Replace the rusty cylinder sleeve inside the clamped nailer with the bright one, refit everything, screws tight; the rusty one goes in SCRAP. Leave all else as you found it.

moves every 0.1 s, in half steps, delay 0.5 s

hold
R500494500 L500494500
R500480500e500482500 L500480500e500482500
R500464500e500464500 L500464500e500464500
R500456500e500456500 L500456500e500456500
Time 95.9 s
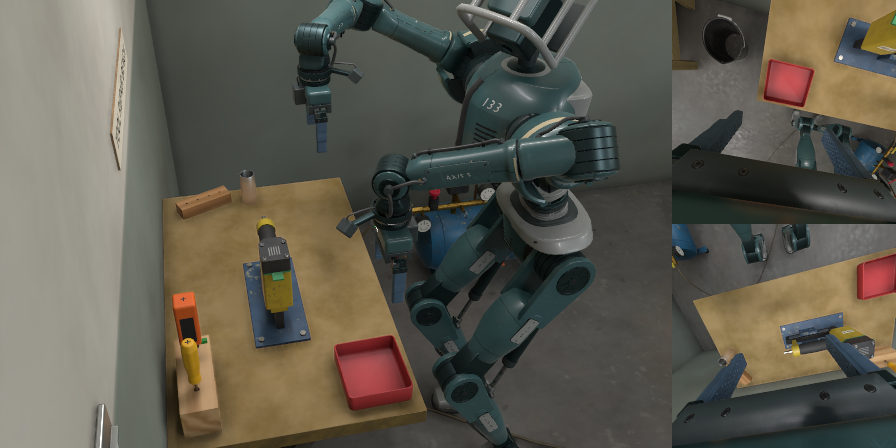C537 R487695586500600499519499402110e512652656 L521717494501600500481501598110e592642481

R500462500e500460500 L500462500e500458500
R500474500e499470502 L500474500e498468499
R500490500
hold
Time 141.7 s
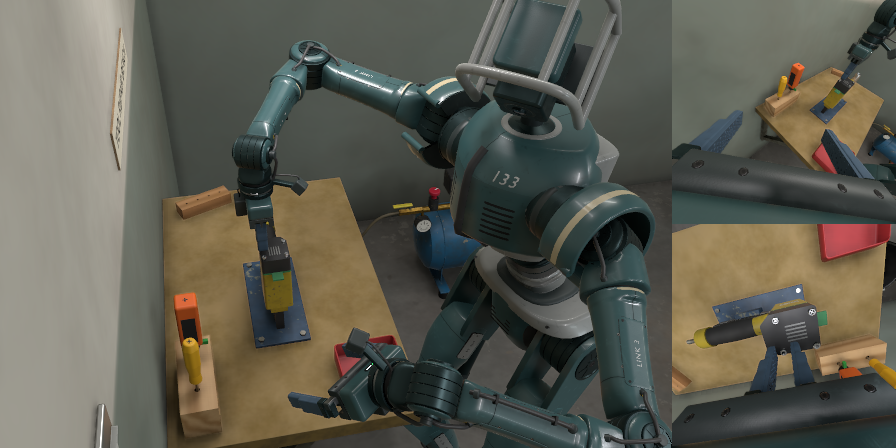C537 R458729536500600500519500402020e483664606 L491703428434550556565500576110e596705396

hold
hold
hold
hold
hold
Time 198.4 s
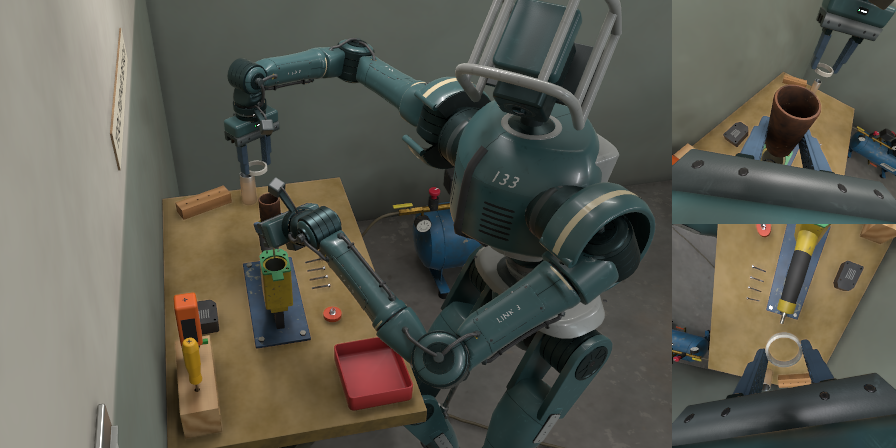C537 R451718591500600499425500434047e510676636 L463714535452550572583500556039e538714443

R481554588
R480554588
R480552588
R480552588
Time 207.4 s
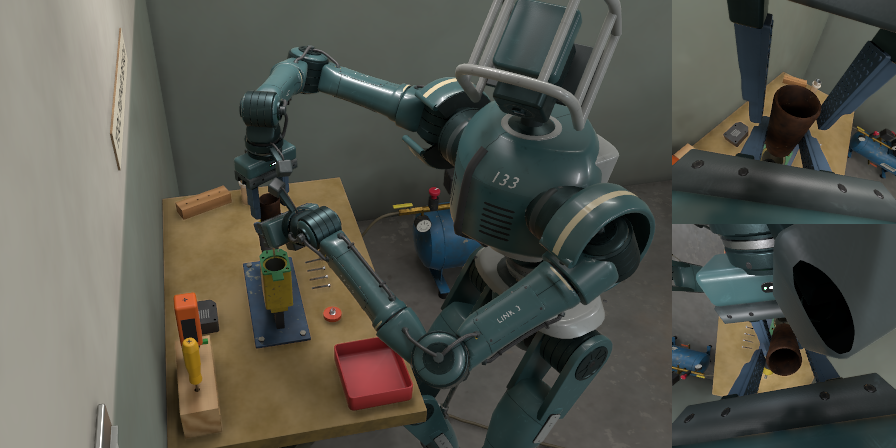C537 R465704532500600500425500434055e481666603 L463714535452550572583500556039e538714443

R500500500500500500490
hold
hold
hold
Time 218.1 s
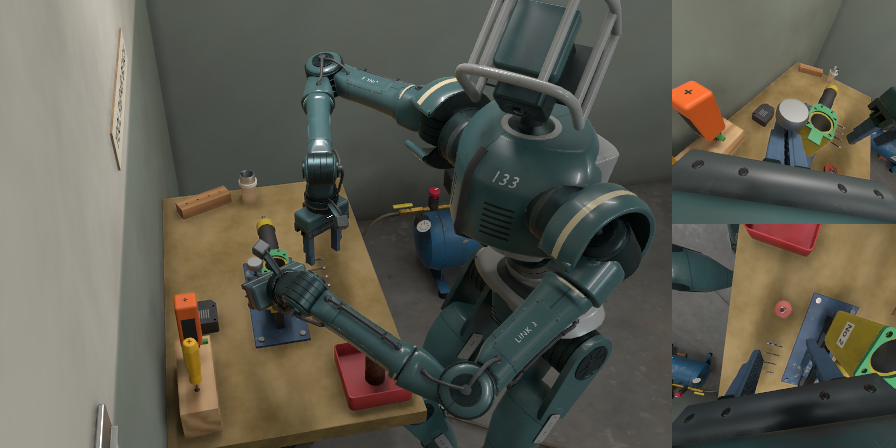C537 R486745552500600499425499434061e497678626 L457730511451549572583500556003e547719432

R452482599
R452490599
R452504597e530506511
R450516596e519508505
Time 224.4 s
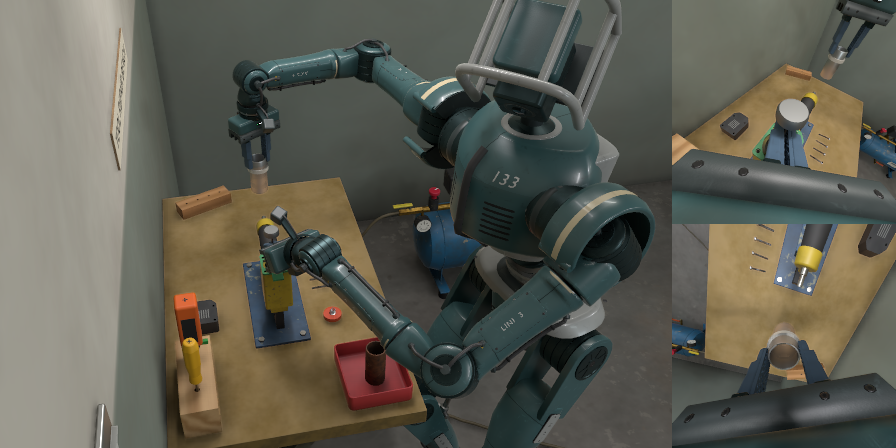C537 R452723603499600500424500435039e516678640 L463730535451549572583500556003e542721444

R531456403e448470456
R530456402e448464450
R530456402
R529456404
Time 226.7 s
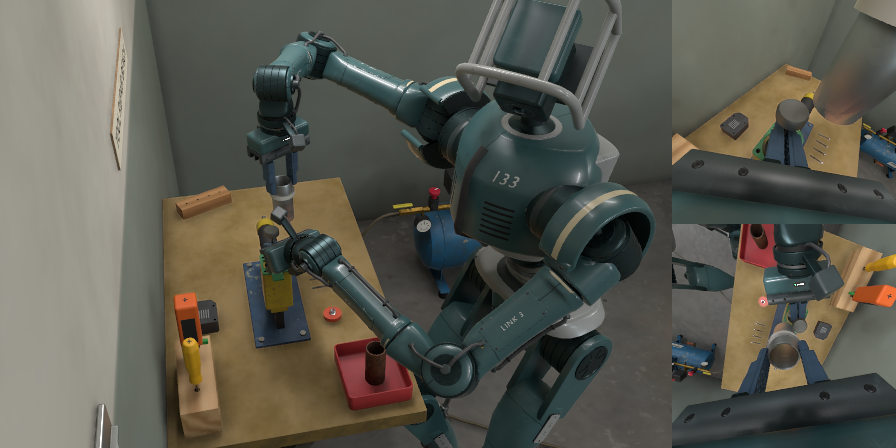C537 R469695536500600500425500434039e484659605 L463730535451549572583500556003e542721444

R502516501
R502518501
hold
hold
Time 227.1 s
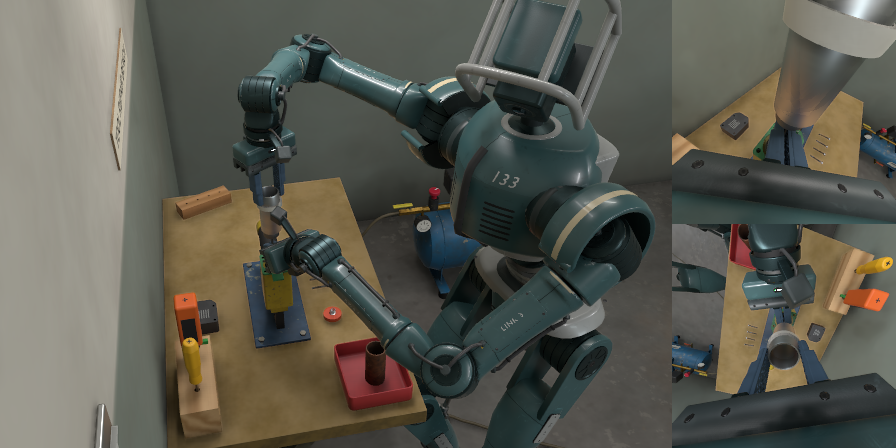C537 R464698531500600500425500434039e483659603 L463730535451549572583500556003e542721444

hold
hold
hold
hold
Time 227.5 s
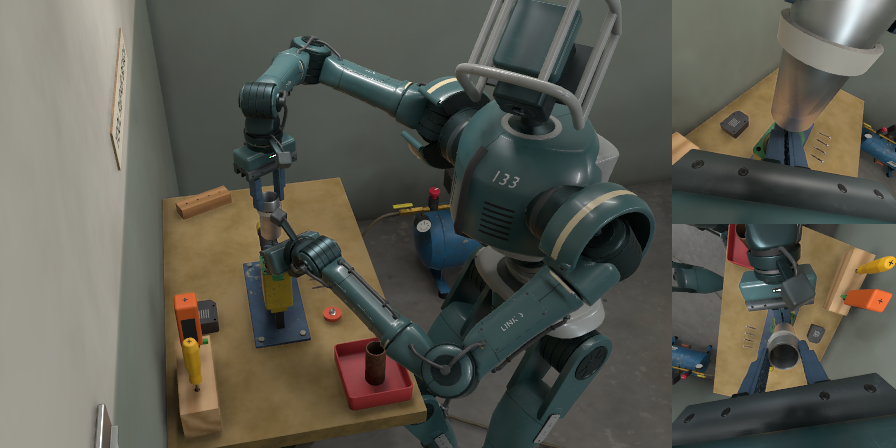C537 R465700531500600500425499434039e483660603 L463731535451550572583500556003e542722444

hold
R500514500
R500518500
hold
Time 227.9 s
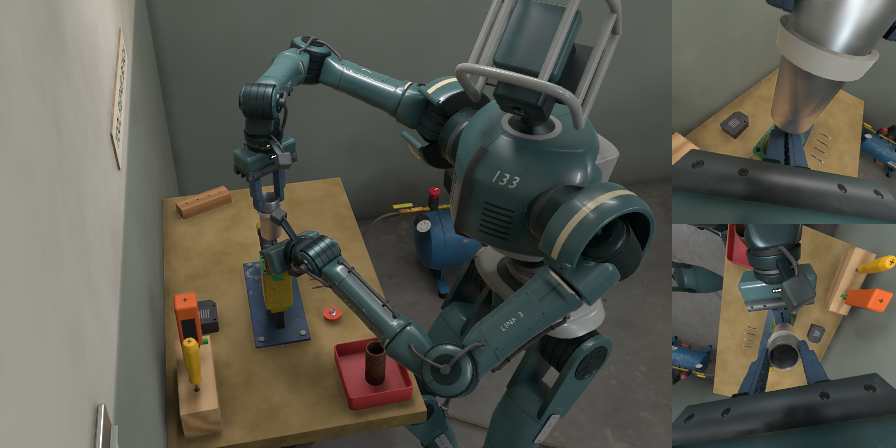C537 R464700531500600500425499434039e483660603 L463730535451550572583500556003e542721444

R502512501
hold
hold
hold
L501496498500500500540
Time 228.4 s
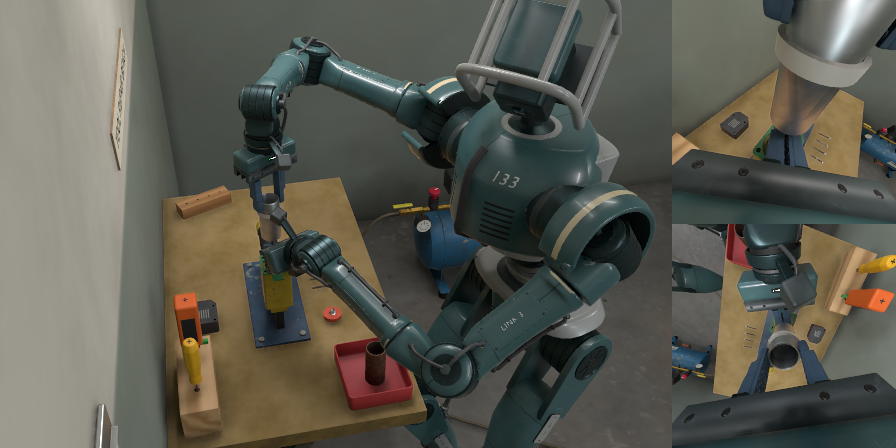C537 R464701531500600500425500434039e482661603 L463730535451550572583500556003e542721444

L501496498500500500540
L501500498500500500538
hold
hold
hold
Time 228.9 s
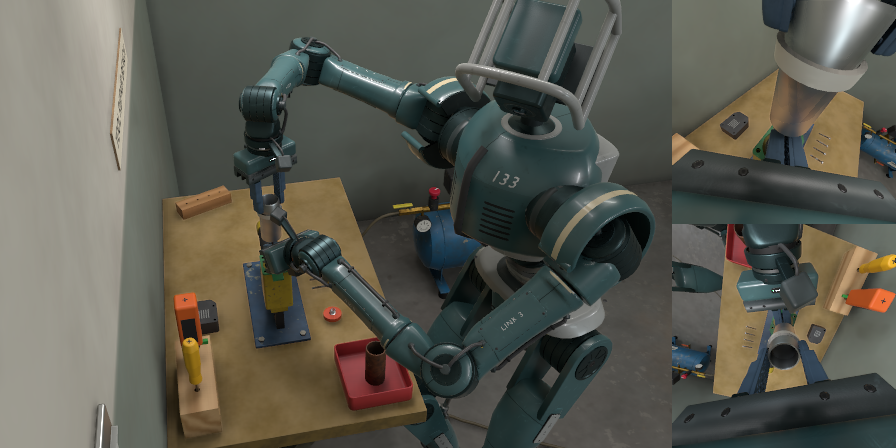C537 R464702531500600500425500434039e482661603 L463730535451550572583500556003e542721444

hold
hold
hold
hold
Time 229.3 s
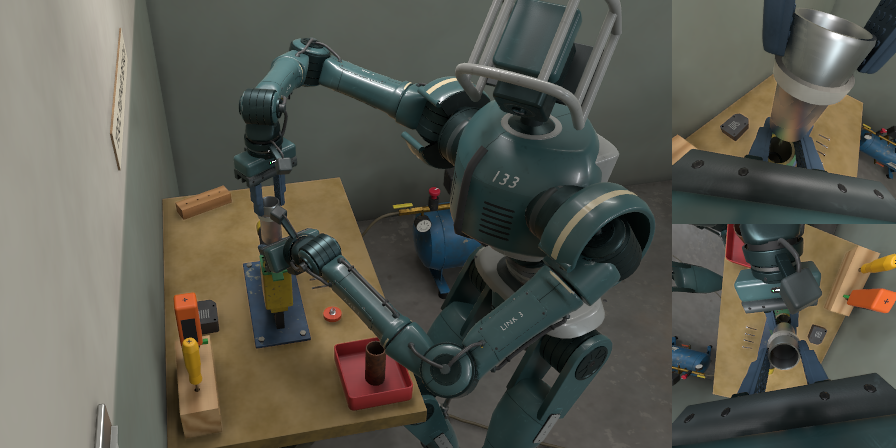C537 R465703531500600500425500434039e482661603 L463729535451549572583500556037e542721444

L503498497
L510492488
L518482472
L525472455e515490452
L529470435500498500500
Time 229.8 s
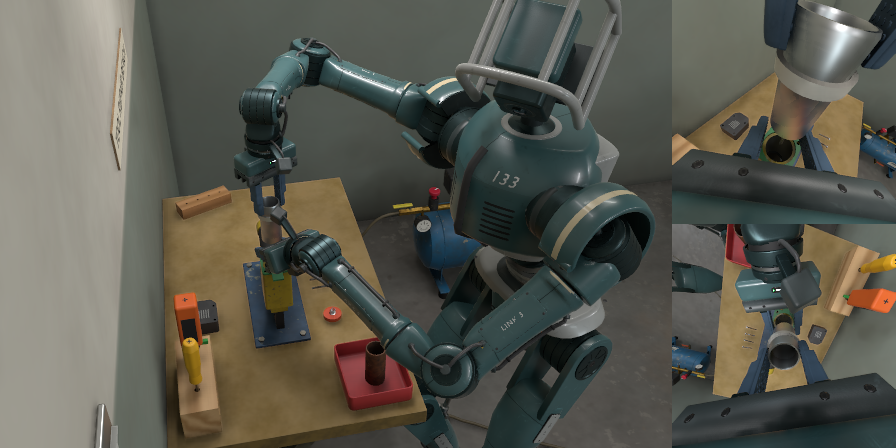C537 R465703531500600500424500434039e482661603 L463730535451549572583500556043e542721444

L529472419500496500500
R500504500 L528474408500494500500
R500512500 L523478403500494500500
R500526500 L521480402500494500500
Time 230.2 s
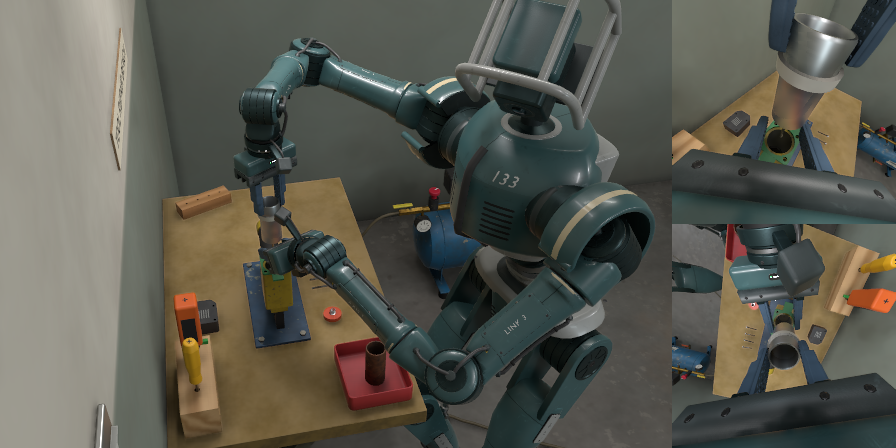C537 R465703531500600500425500434039e482661603 L467726529451549572583500556043e544721438

R500542500 L521480402500492500500
R500544500 L521480402500492500500
R502532501 L521480402500492500500
R502518501 L522480400500492500500
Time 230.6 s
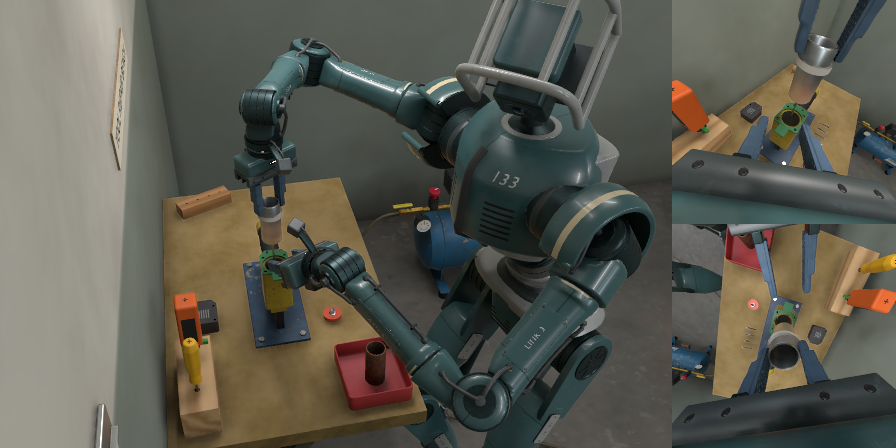C537 R465704531500600500425500434039e482662603 L472720509448549570580500560043e554719423

R500506500 L524480401500494500500
L523478403500494500500
L521480402500492500500
L522480400500492500500
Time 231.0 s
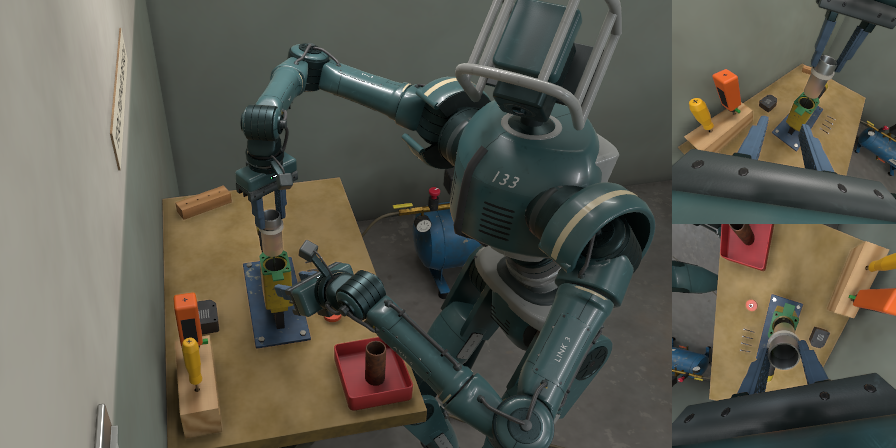C537 R465712531500600500425500434039e482665604 L477716488444549566576500565043e566716411

L522480400500492500500
L522480400500492500500
L521480402500492500500
L520480406500492500500e542474483
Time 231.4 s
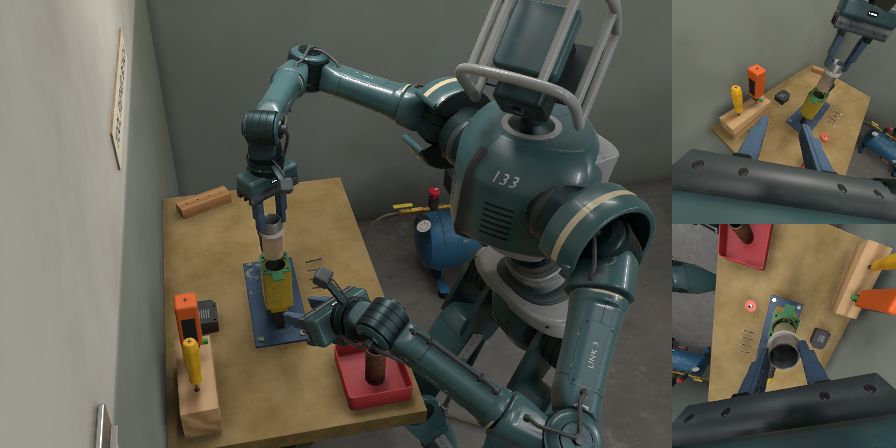C537 R465713531500600500424500434039e482665604 L482712466440549563573500569043e579712402

L518482414500494500500e535474485
L515486432500494500500
L511490455
L505496476
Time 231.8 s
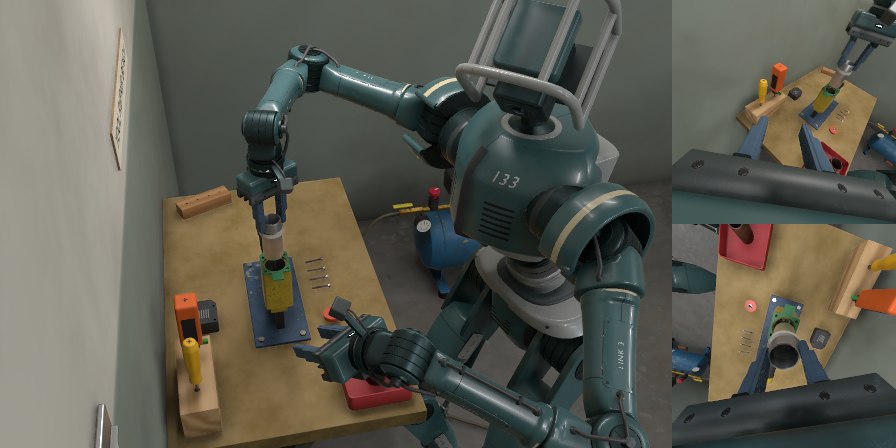C537 R465713531500600500424500434039e482665604 L487707444436549559568500573043e591707397

hold
hold
hold
L500498500
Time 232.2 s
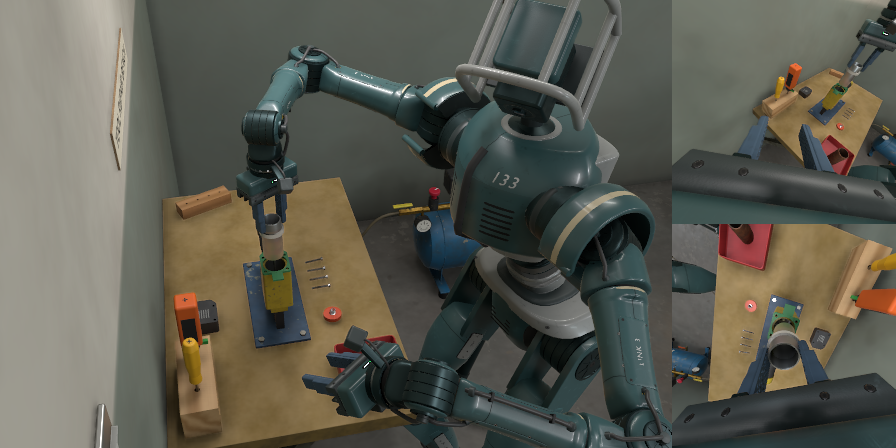C537 R465713531500600500424500434039e482666604 L490704429434549557566500576043e597703395

R500502500
R502512501e501494498 L500500500
R504522501e501498502
R502528501e499510502
R502530501
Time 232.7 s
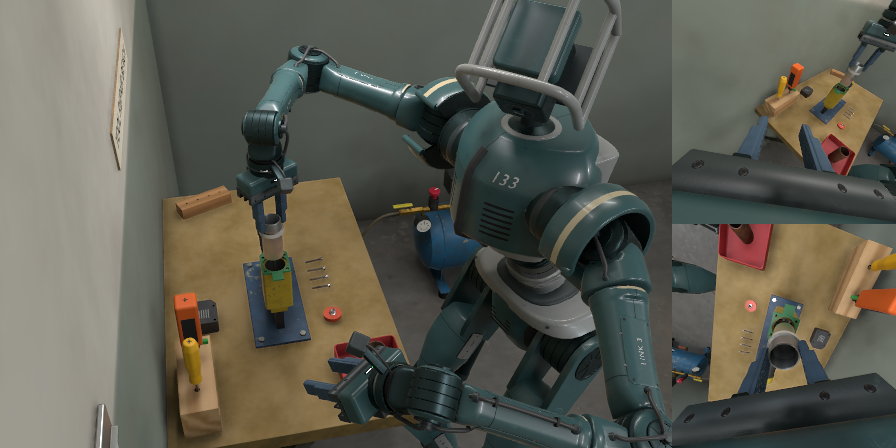C537 R465713531500600500424500434039e482666604 L490704428434549557566500576043e597703395

R502530501
R502530501
R500540500
R500550500
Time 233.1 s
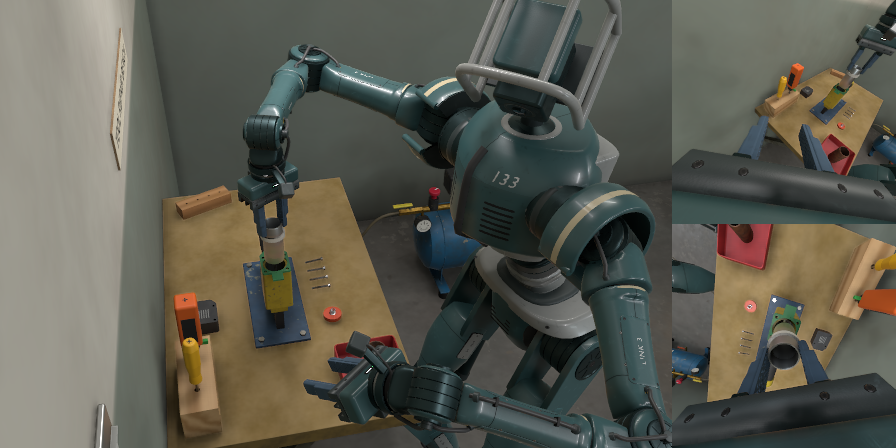C537 R465718531500600500424500434039e482666604 L490704428434549557566500576043e597703395

R500550500
R500540500
R502540501
R502538501
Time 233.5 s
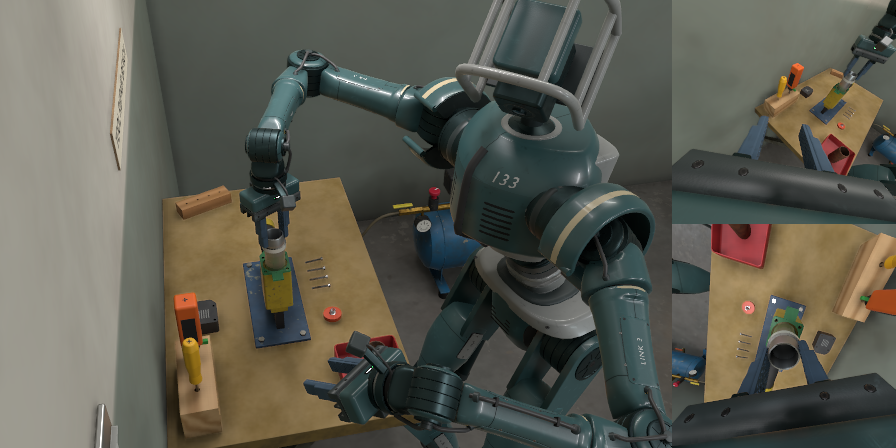C537 R465725531500600500424500434039e482669605 L490704428434549557565500576043e597703395

R502532501
R502528501
hold
hold
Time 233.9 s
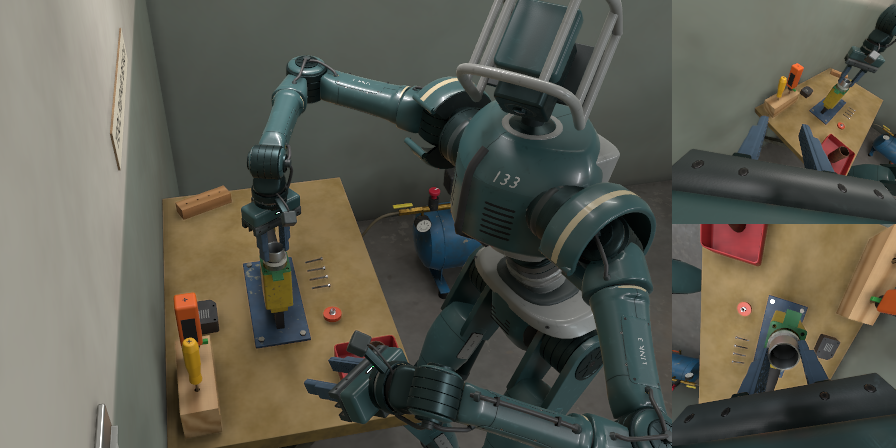C537 R465733531499600500424500435039e481672604 L491704428434549557565500576043e597703395

R500516500
hold
hold
R502510501
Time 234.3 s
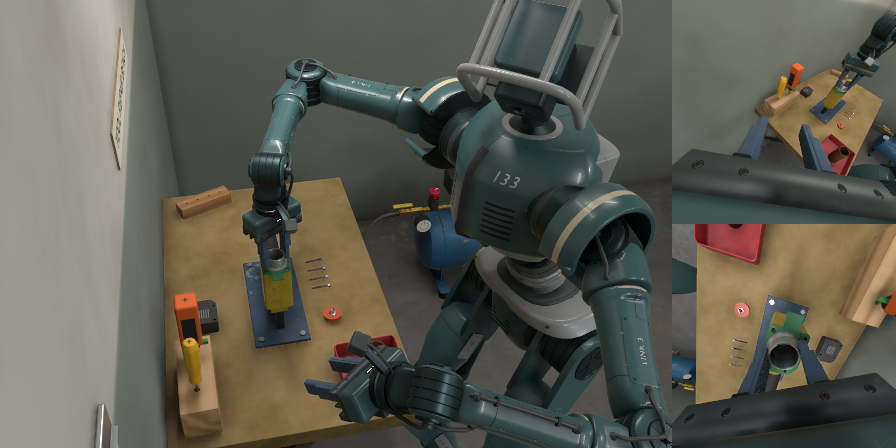C537 R465736531499600500424499434039e481674604 L491704428434549557565500576043e597703395

R500506500
R500502500
R500500500501500498517
hold
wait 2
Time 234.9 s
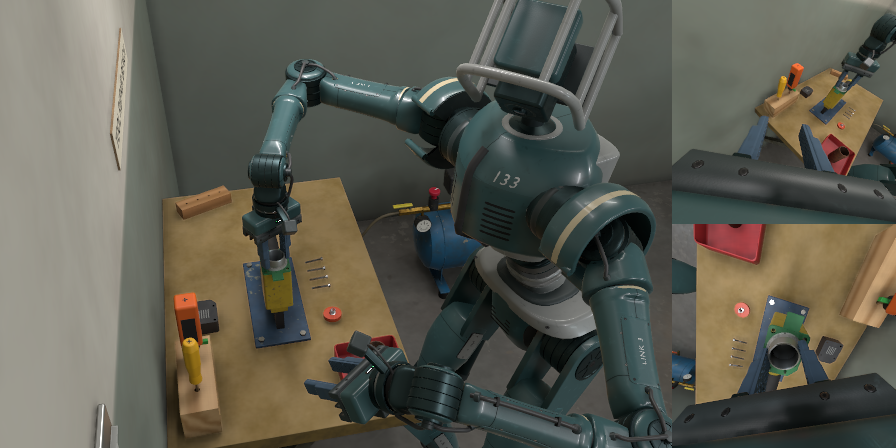C537 R465736531499600500424500434039e481674604 L491704428434549557565500576043e597703395

hold
hold
R500486500
R502472501500498500500
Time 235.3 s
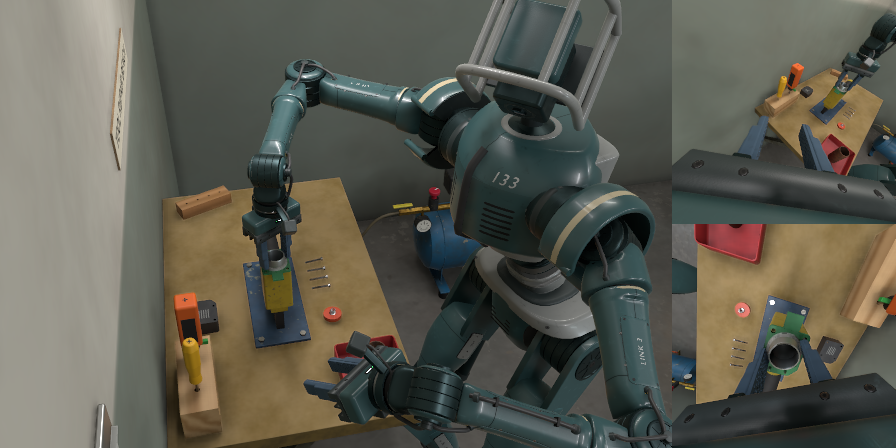C537 R465736531500600500424500434054e481674604 L490704428434549557565500576043e597703395

R512464503500488500500e506480510
R523466506500476500500
R531478509500466500500
R535492510500462500500
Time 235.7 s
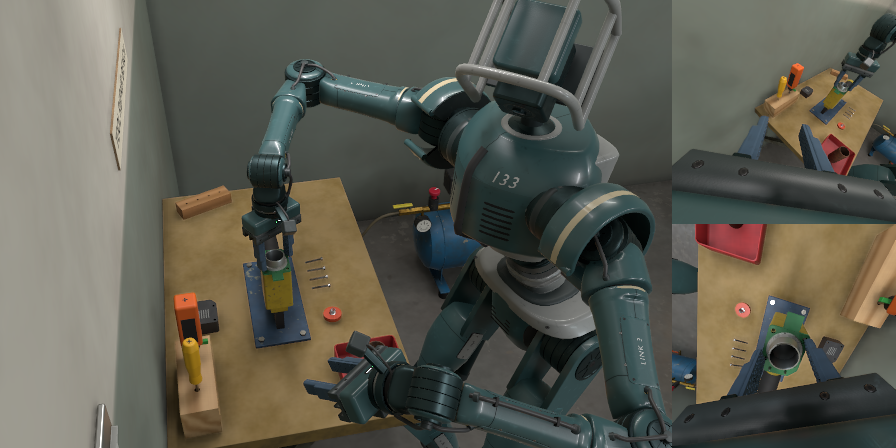C537 R465735531500600500424500434056e481673604 L490704428434549557565500576043e597703395

R535500510500462500500
R535504510500462500500
R534510512500462500500
R534520512500464500500
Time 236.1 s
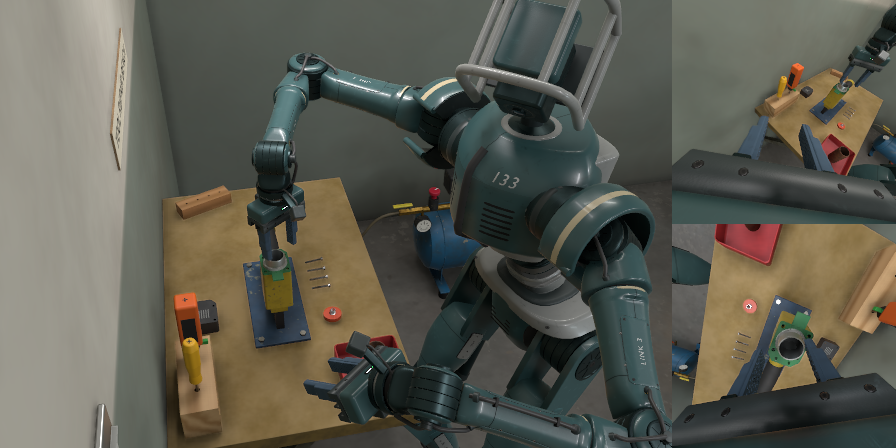C537 R469729533500600500436500423056e482670606 L490704428434549557566500576043e597703395

R535542510501464498500
R533566509501464498500
R533588509500466500500e499526502
R531600509498468499500
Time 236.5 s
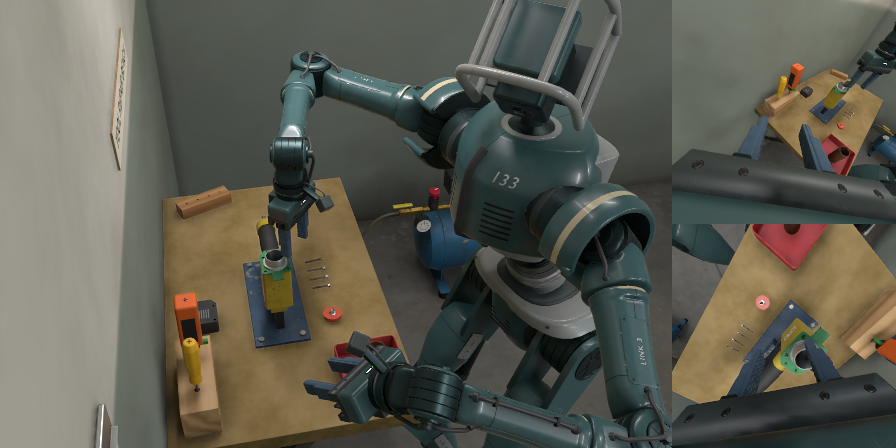C537 R477730535499600500461500408056e484671610 L490704428434549557566500576043e597703395

R531604509498468499500
R531604509500468500500
R529596508500470500500
R525586507500474500500
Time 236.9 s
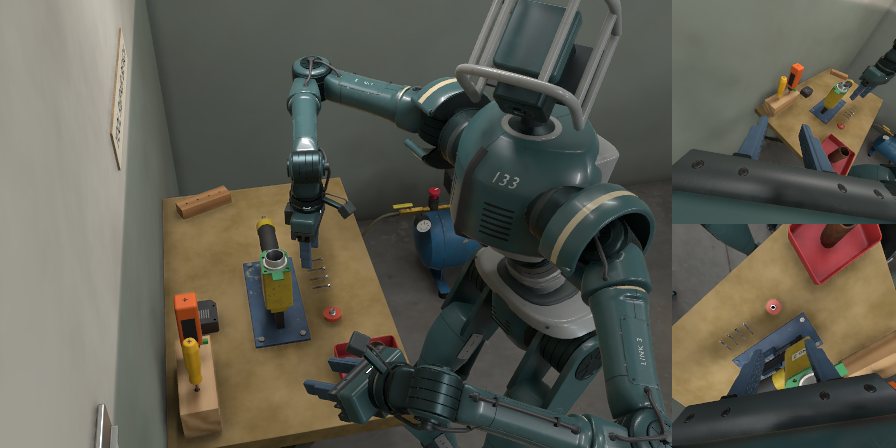C537 R484743537500600500487500401056e485676611 L490704428434549557566500576043e597703395

R515562504500484500500
R506538502500492500500e496514491
R502518501e497504495
Re498496499
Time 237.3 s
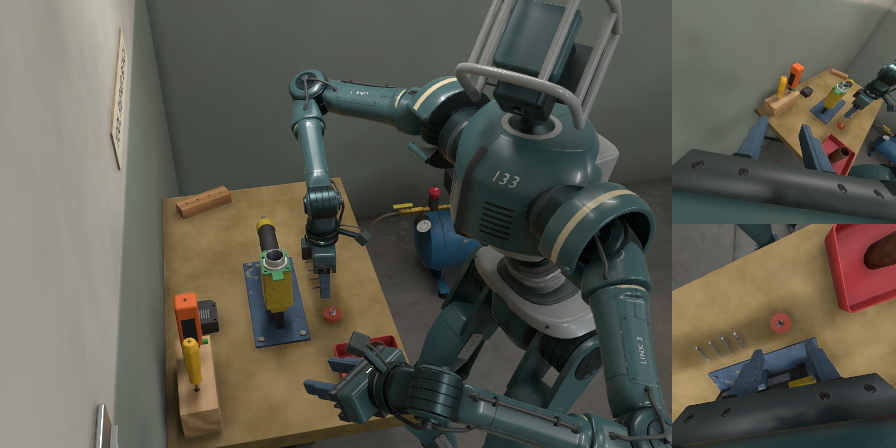C537 R491766539500600500511500401056e484685609 L490704428434549557565500576043e597703395

hold
hold
hold
hold
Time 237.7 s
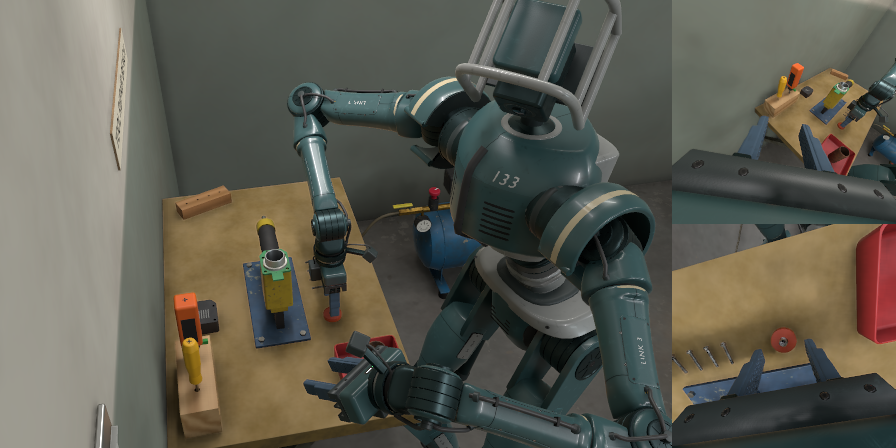C537 R493776539500600500520500402056e483689607 L490704428434549557565500576043e597703395

hold
R500506500500500500497
R500516500
R500528500
R502534501
R502530501
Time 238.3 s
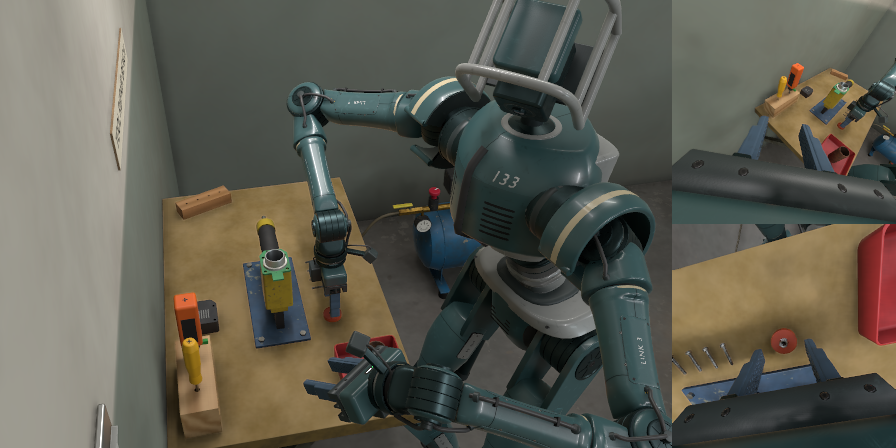C537 R493775539500600500519500402056e483689607 L490704428434549557565500576043e597703395

R500520500
hold
R500502500
R500500500500500500460
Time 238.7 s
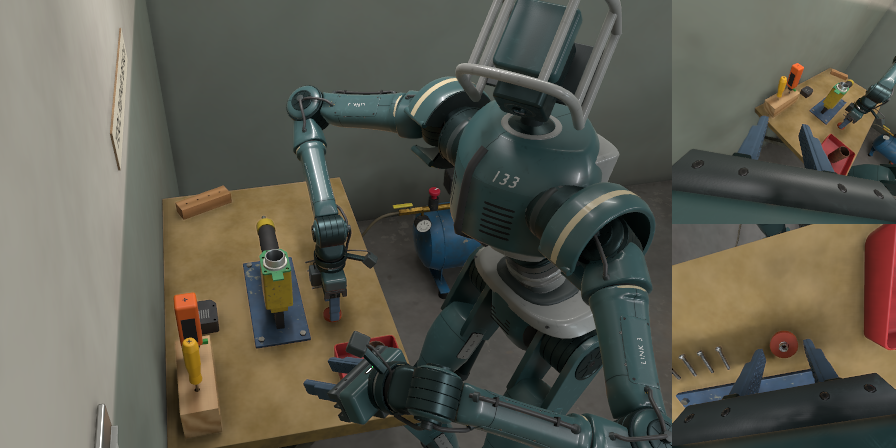C537 R493781539500600500519500402053e483691605 L490704428434549557565500576043e597703395

R500500500500500500460
R500500500500500500460
R500500500500500500460
R500500500500500500490
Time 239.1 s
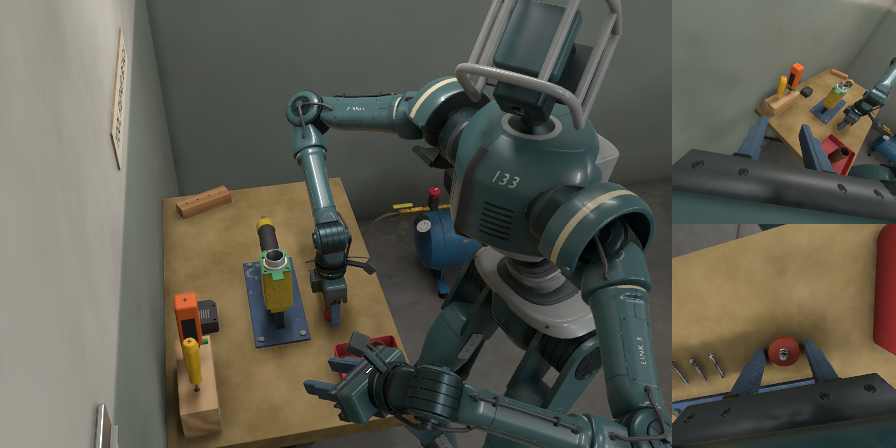C537 R493783539500600500519500402053e483693604 L490704428434549557565500576043e597703395

R500500500500500500490
R500500500500500500490
hold
hold
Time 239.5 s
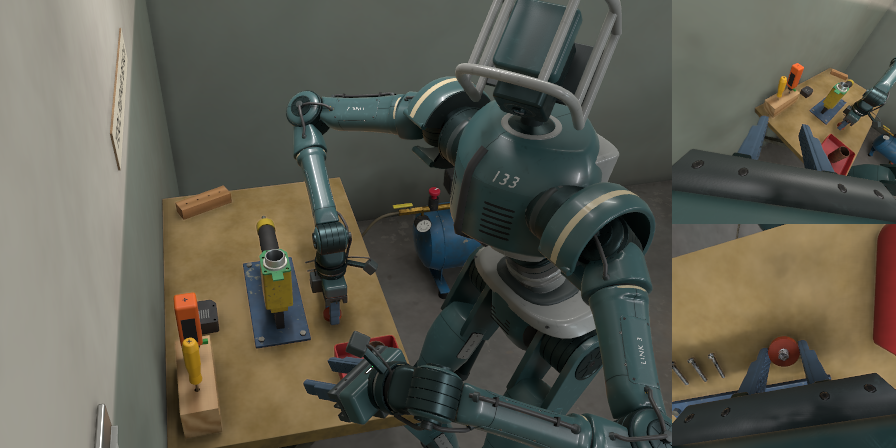C537 R493783540500600500519500402039e483693604 L490704428434549557565500576043e597703395

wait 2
R500488500
R498470499
R490444497
R483422495
R477406494
R475398493
R473394492
R475394493e502454509
